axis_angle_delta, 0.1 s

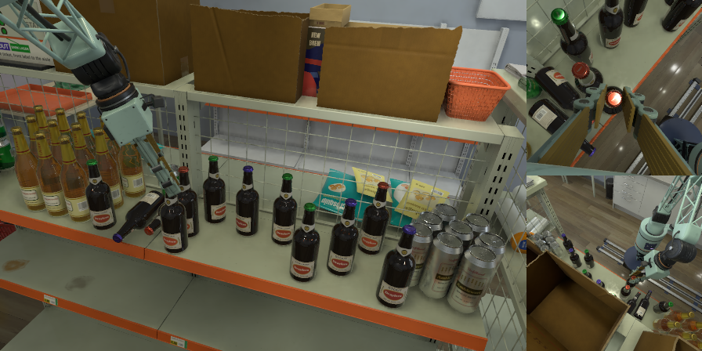R 696 -273 1182, 2 -38 -92, -100 -5 0, 29. Base. Camera -146 -315 1668, 85 -20 -49, -21 -98 4

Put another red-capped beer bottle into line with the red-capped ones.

position: 0.0 0.0 -0.1; gripper: 5.2
base: 0.0 0.0 0.0
